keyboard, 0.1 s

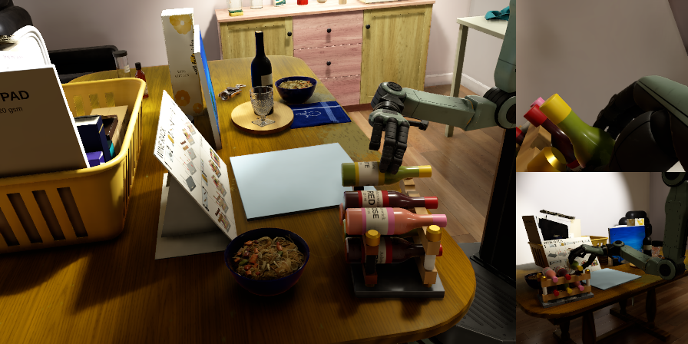R 249 491 894, -30 67 -67, -5 -72 -69, 44, tips 21 24 149, 31 87 150, 8 87 150, -14 52 68. Base. Camera 666, -3 47 88, 100 6 0

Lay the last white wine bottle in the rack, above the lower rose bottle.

> x15
